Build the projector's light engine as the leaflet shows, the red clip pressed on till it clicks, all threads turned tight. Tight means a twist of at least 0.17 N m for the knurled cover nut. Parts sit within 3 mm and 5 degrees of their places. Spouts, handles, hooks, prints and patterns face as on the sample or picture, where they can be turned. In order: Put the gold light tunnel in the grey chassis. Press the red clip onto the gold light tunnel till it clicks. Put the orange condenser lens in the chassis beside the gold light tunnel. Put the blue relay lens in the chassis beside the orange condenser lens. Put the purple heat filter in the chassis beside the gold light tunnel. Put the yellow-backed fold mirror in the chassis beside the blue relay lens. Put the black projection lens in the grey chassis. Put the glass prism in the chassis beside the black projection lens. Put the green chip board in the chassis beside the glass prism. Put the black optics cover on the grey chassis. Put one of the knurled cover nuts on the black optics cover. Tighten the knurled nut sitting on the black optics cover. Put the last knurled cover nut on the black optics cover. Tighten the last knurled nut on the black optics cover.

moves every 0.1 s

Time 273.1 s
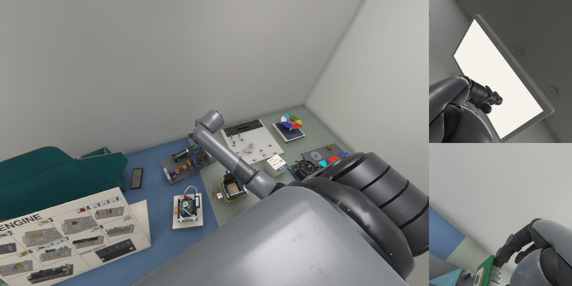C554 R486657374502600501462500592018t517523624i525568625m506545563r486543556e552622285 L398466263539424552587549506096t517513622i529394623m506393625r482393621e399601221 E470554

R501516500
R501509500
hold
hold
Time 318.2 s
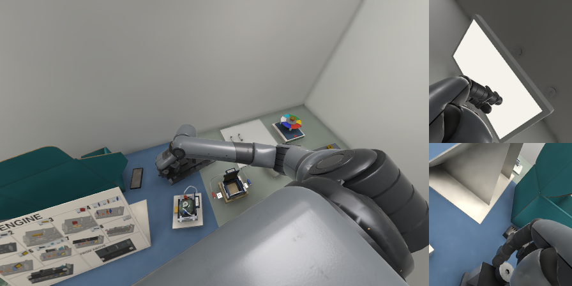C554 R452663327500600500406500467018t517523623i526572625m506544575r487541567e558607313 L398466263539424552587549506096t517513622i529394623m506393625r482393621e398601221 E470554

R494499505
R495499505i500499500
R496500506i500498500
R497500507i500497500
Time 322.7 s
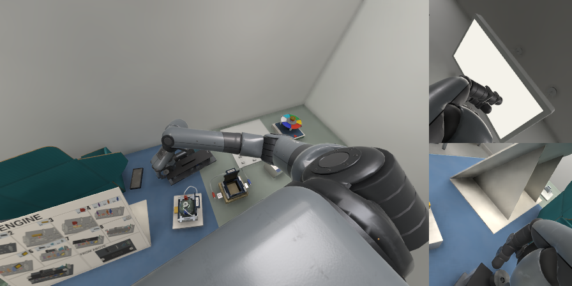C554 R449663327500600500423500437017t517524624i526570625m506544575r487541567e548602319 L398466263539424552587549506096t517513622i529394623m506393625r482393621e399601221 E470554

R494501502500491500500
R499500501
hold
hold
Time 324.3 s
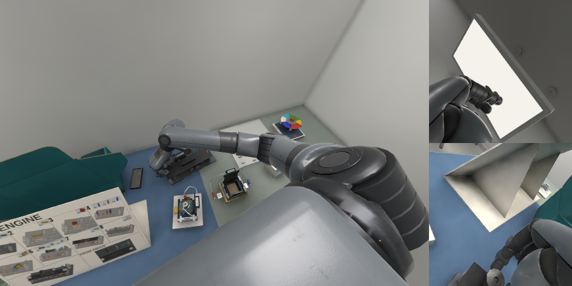C554 R446663328500600500420500440008t515529623i525563624m506544571r487541563e546602319 L398466263539424552587549506096t517513622i529394623m506393625r482393621e398601221 E470554

R501500501500519501500t504520494i498483494m500500497r500500497
R500500501500519500500m500500497r500500497
R499500501500518500500t506519494i499482493m500500497r500500497
R500500501500518500500t507520494i499480492m500500497
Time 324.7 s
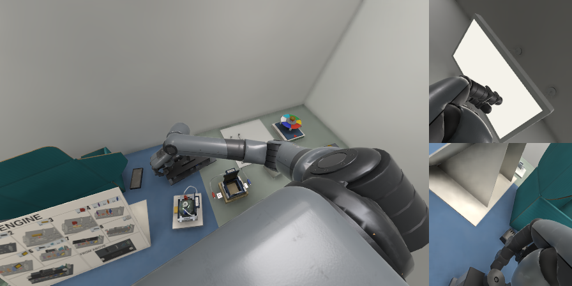C554 R446663328500600499406500465008t514530623i525563624m506544567r487541560e552606315 L398466263539424552587549506096t517513622i529394623m506393625r482393621e398601221 E470554

R500500501500519500500t507523492i498478491m500500497r500501497
R500500501501519500500t508526491i498475489m500500497
R500500501501519500500t508529489i498473487
R500500501500518500500m500501498r500501499
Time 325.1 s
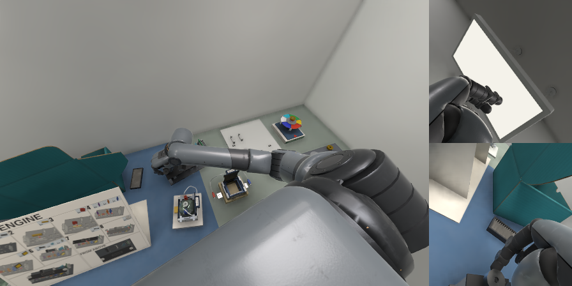C554 R446663328500600500400500492007t513530623i525562624m506544564r487542557e555610310 L398466263539424552587549506096t517513622i529394623m506393625r482393621e398601221 E470554

R501500501500518501500
R501500501501514501500t510530488r500501499
R500500501501509500500
R500500502500506500500
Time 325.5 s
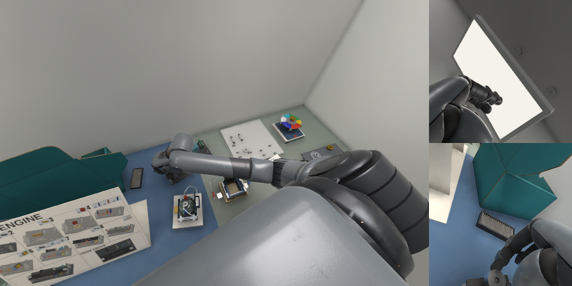C554 R447663328499600500401499510007t512530623i525562624m506545563r486543556e557614304 L398466263539424552587549506096t517513622i529394623m506393625r482393621e399601221 E470554

R500500502500506500500
R500500501500507500500
R500500501500507500500t512529488
R500500501500506499500
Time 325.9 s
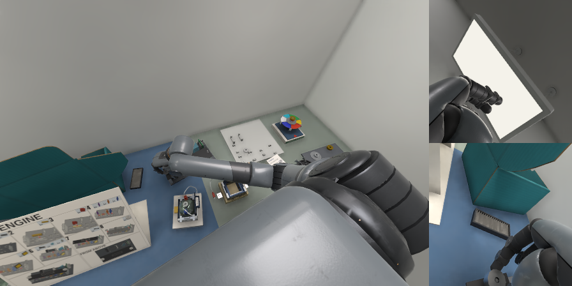C554 R447663328499600500402499519007t512530623i525562624m506545563r486543556e557615301 L398466263539424552587549506096t517513622i529394623m506393625r482393621e399601221 E470554

R500500501501506499500
R500500501501506500500
R501500501500506500500
R501500501500507500500t513529488
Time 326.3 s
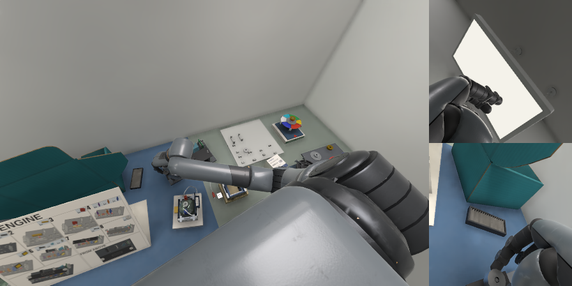C554 R447663328499600500404500528007t512530623i525563624m506545563r486543556e556617298 L398466263539424552587549506096t517513622i529394623m506393625r482393621e399601221 E470554

R500500501500506500500
R500500500500500500500
hold
hold
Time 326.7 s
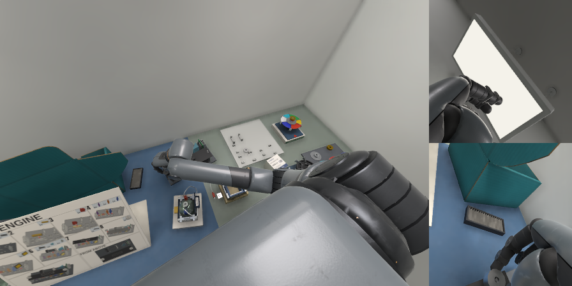C554 R447663328499600500404499529008t513530623i525563624m506545563r486543556e556617297 L398466263539424552587549506096t517513622i529394623m506393625r482393621e399601221 E470554

Rt513530488i498473487
hold
Rt512527490i498475489
Rt506513497i499488496
Rt499500500i500501500
Rt500499500
Rt500499500i500502500
Rt501498500i500502500
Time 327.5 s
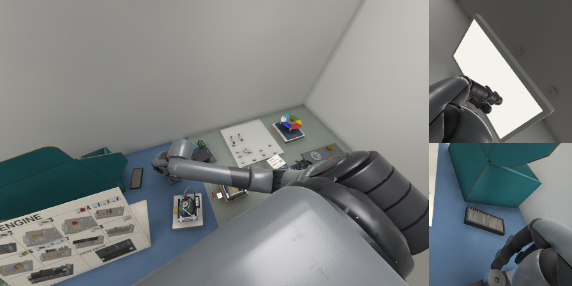C554 R447663328499600500404499529011t512528623i525565625m506545563r486543556e556617297 L398466263539424552587549506096t517513622i529394623m506393625r482393621e399601221 E470554

Rt501496500i500503500
Rt503488500i501511500m500499505r500498504
Rt503485500i501514500m500498507r500499505
Rt503489500i501510500m500499508r500499505
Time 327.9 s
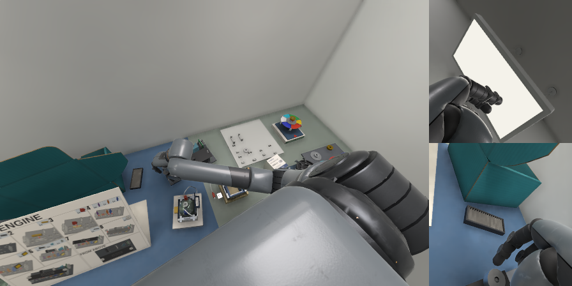C554 R447663328499600500404499529028t515516623i526577625m506543569r487541560e556617297 L398466263539424552587549506096t517513622i529394623m506393625r482393621e399601221 E470554

Rm500500506r500499506
Ri500501500m500500505r500499505
Rm500500503r500499504
R500499500r500500502
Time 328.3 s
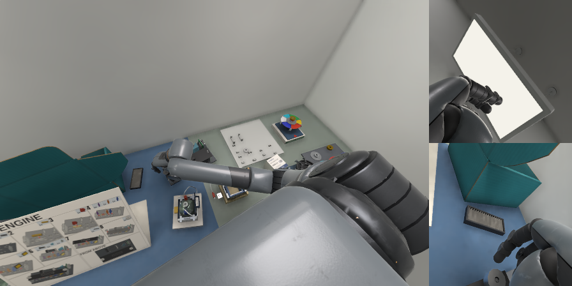C554 R447663328499600500404499529032t516513623i526579625m506543574r487540566e556617297 L398466263539424552587549506096t517513622i529394623m506393625r482393621e399601221 E470554

R500497500
R500491500r500500501
R501483500
R505475502500499500500
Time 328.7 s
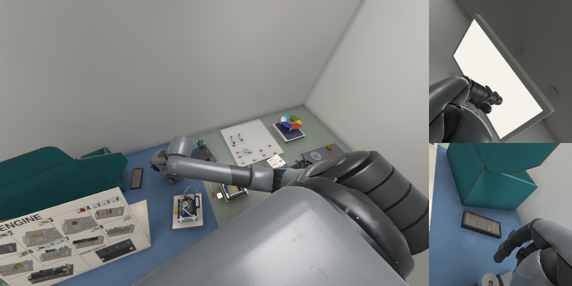C554 R447658328499600500404499529032t516513623i526579625m506543574r487540567e556617297 L398466263539424552587549506096t517513622i529394623m506393625r482393621e399601221 E470554

R511468505500498500500
R524474510500495500500
R540487516500491500500
R549498519499488500500
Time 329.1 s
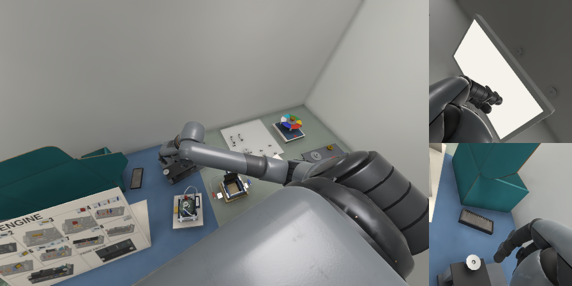C554 R460649334499600500402499519032t516513623i526579625m506543574r487540567e566613302 L398467263539424552587549506096t517513622i529394623m506393625r482393621e399601221 E470554

R551503520499487499500
R550505521500488499500
R549506520500488500500
R549506520499488500500
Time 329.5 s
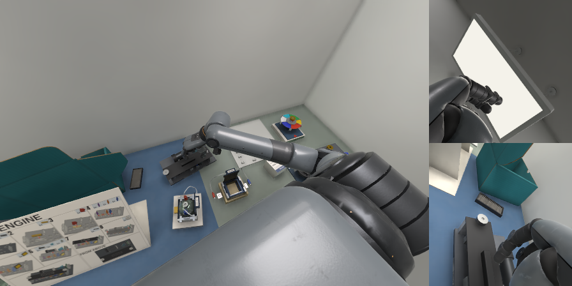C554 R481651342499600500400499501032t516513623i526579625m506543574r487540567e583602304 L398466263539424552587549506096t517513622i529394623m506393625r482393621e399601221 E470554

R549506520499487499500
R550506520499487499500e522478501
R550506520499488500500
R549506520500488500500
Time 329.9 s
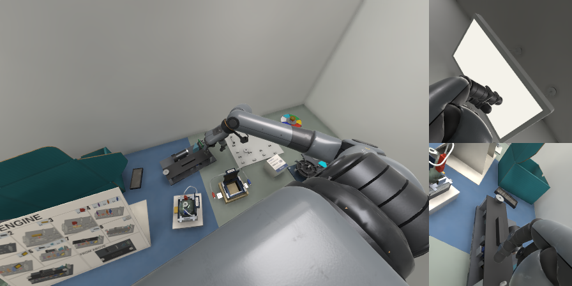C554 R503654351499600500402499482032t516513623i526579625m506543574r487540567e594592305 L398466263539424552587549506096t517513622i529394623m506393625r482393621e398601221 E470554

R549506519500487499500
R549506519500487499500
R549506520499487500500
R549506520499487500500
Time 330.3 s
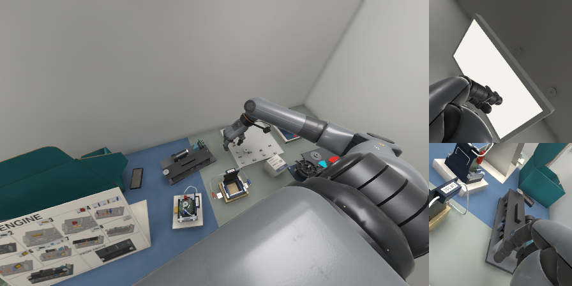C554 R524657360499600500407499464032t516513623i526579625m506543574r487540567e598586305 L398466263539424552587549506096t517513622i529394623m506393625r482393621e399601221 E470554

R548507520500488499500
R542511517500489499500
R533516513500490500500
R520518507500493499500
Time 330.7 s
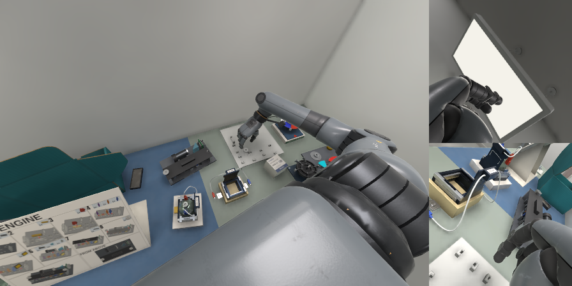C554 R541663367499600499414499450032t516513623i526579625m506543574r487540567e596586308 L398466263539424552587549506096t517513622i529394623m506393625r482393621e398601221 E470554

R507517502500497499500
R500511501
hold
hold
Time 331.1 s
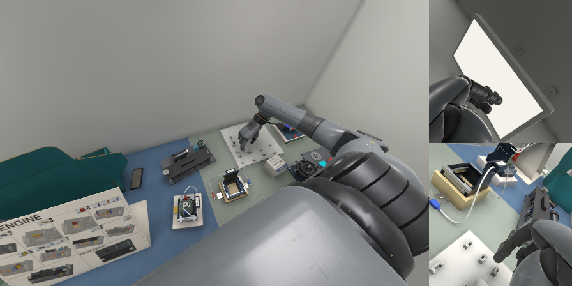C554 R542666367500600499414500448032t516513623i526579625m506543574r487540567e594588309 L398466263539424552587549506096t517513622i529394623m506393625r482393621e399601221 E470554

hold
R500504500500499500500t501501500i500499500
R500509500t501505500i500495500
R500514500501499500500
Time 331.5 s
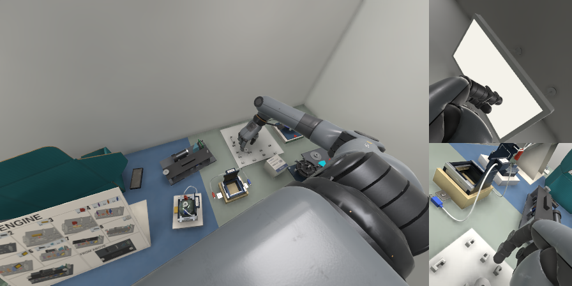C554 R542669368500600500415500448029t517515623i526576625m506543574r487540567e593589309 L398466263539424552587549506096t517513622i529394623m506393625r482393621e399601221 E470554

R500516500501498500500t500505500i499495500
R500515500t500504500i500496500
R500513500i500496500
R500510500t500503500i500496500
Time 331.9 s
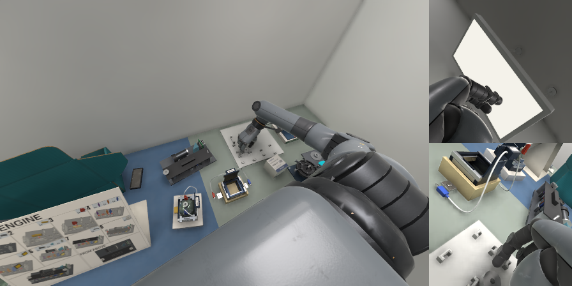C554 R542675368500600500416500446022t517519623i526571625m506543574r487540567e590591309 L398466263539424552587549506096t517513622i529394623m506393625r482393621e399601221 E470554

R500507500t500503500i500496500
Rt500503500i500496500
Rt500503500i500496500
Rt500503500i500496500
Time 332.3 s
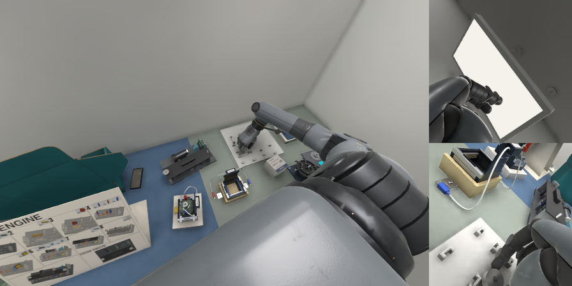C554 R542676368500600500416500446016t517523623i525566625m506543574r487540567e589592310 L398466263539424552587549506096t517513622i529394623m506393625r482393621e399601221 E470554

Rt500503500i500496500
Rt500503500i500496500
Rt500503500i500496500
Rt500504500i500496500
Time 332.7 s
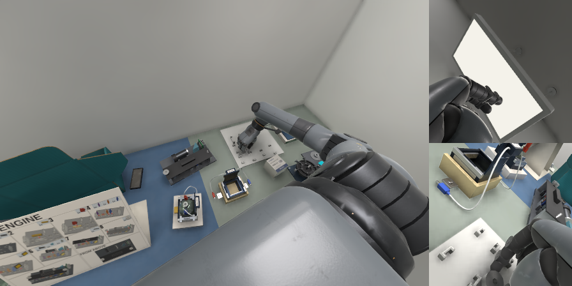C554 R542676368500600500416500446012t517525623i525563625m506543574r487540567e589592310 L398466263539424552587549506096t517513622i529394623m506393625r482393621e399601221 E470554

Rt500502500i500498499
R500499500t501506499i500494498m500500498r500500498
R500491500t501509498i499491497m500500497r500500497
R500481500
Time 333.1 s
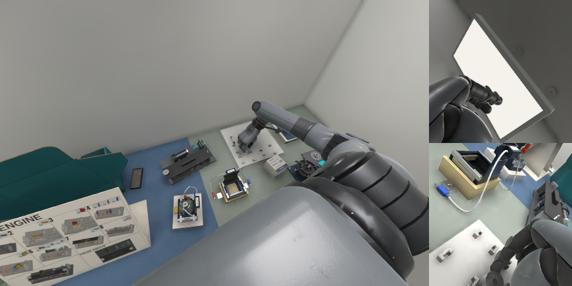C554 R542675368500600500416500446011t517526623i525562625m506544573r487540565e590592309 L398466263539424552587549506096t517513622i529394623m506393625r482393621e399601221 E470554

R498470499501499500500t501510498i499490497m500500497r500500497
R492463497503498501500t502510498m500500497r500500497
R479464494507496501500m500500497
R464470491511493502500m500500497r500500497e511488497
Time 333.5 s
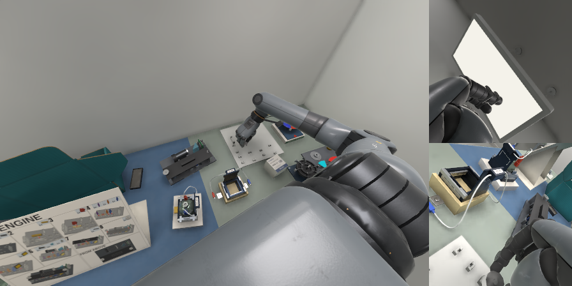C554 R537661367499600506418503444010t516526623i525561625m506544569r487540562e596586307 L398466263539424552587549506096t517513622i529394623m506393625r482393621e398601221 E470554

R454478489510492502500
R451485488507492502500m500500497r500500497
R449488489503492502500
R449488491499492500500m500500497r500501498
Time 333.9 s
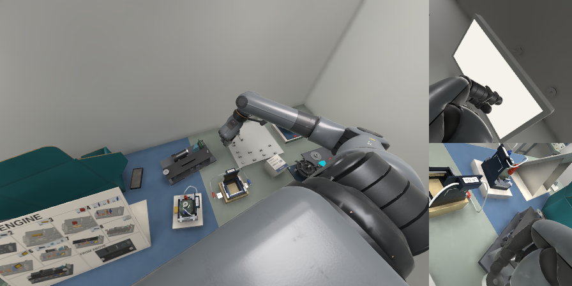C554 R514652361495599516426507433010t516526623i525561625m506544566r487540558e594586310 L398466263539424552587549506096t517513622i529394623m506393625r482393621e399601221 E470554

R448489491494492498500
R449491492491492497500
R457499493490493496500m500501499r500501499
R467507495491495496500
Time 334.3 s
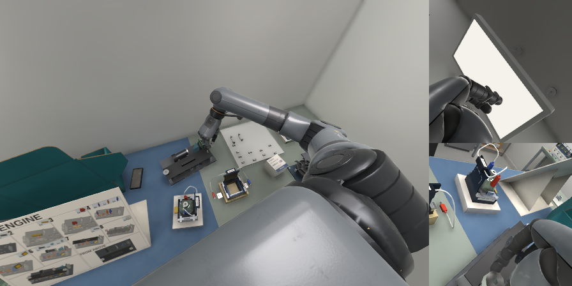C554 R494651357499600503434502425010t516526623i525561625m506544564r487542557e577591320 L398466263539424552587549506096t517513622i529394623m506393625r482393621e399601221 E470554

R483513497
R496514499498499500500
R502509499
hold
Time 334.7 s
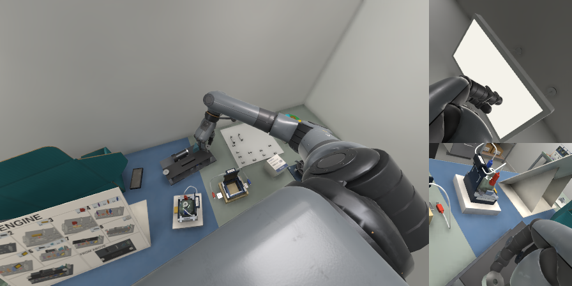C554 R491655357500600500435500424011t516526623i525561625m506545564r487542557e570593322 L398466263539424552587549506096t517513622i529394623m506393625r482393621e398601221 E470554

hold
hold
hold
R500501500t503511498r500501499
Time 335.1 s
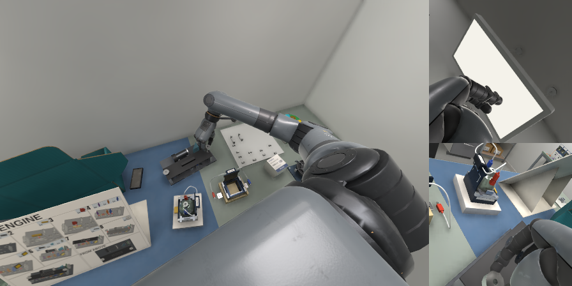C554 R492655357500600500435500424011t516526623i525561625m506545564r487542557e571593322 L398466263539424552587549506096t517513622i529394623m506393625r482393621e399601221 E470554

R500503500501500500500
R499504500
R499503500
R499504500
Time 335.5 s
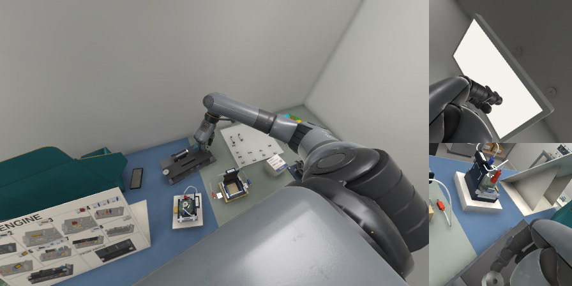C554 R491656357500600501435501424010t516527623i525562625m506545564r486543556e570594321 L398466263539424552587549506096t517513622i529394623m506393625r482393621e398601221 E470554

R500505500
R500505500
R500505500
R500506500
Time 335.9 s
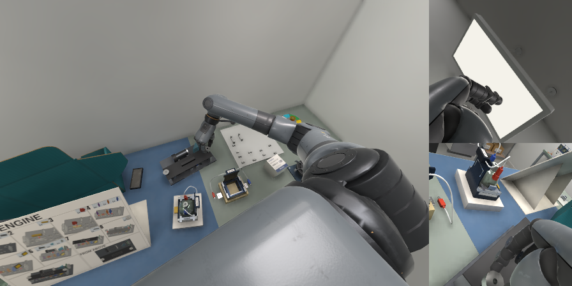C554 R491659357500600501435500424010t516527623i525562625m506545564r486543556e569594321 L398466263539424552587549506096t517513622i529394623m506393625r482393621e398601221 E470554

R500506500
R500505500
R500505500
R500506500
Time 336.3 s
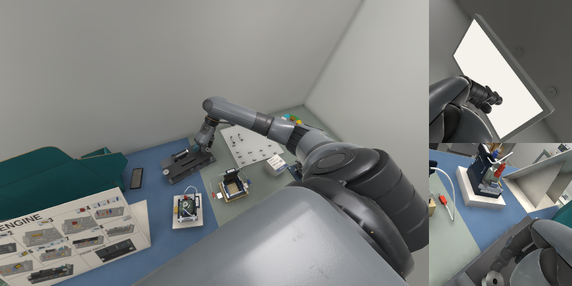C554 R491662357500600501435500424010t516527623i525562625m506545564r486543556e569595321 L398466263539424552587549506096t517513622i529394623m506393625r482393621e399601221 E470554

R500506500
R501505500
R500500500
hold
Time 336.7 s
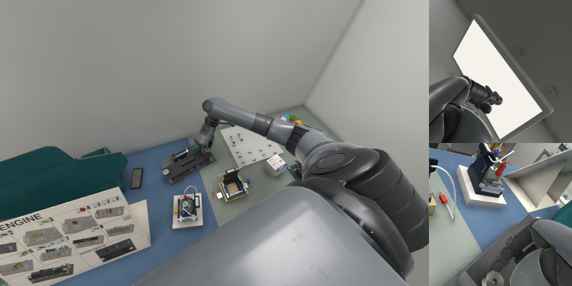C554 R491662357500600501435501424010t517526624i525562625m506545564r486543556e568595321 L398466263539424552587549506096t517513622i529394623m506393625r482393621e398601221 E470554

hold
hold
hold
hold
Rt502507498i499493498
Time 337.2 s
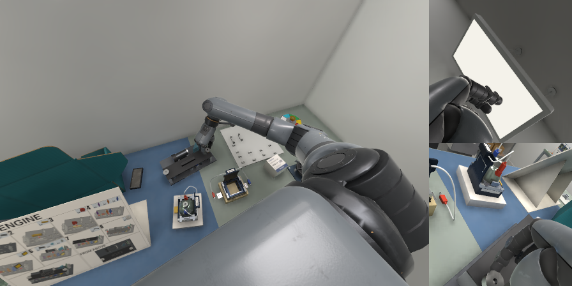C554 R491662357500600501435501424010t517526624i525562625m506545564r486543556e568595321 L398466263539424552587549506096t517513622i529394623m506393625r482393621e398601221 E470554

Rt501502500i500498500
Rt500499500i500501500
Rt500499500i500501500
Rt500498500i500502500
Rt500498500i500502500
Rt500497500i500504500
Rt500498500i500504500m500500501r500500501
Rt501500500m500499505r500499505
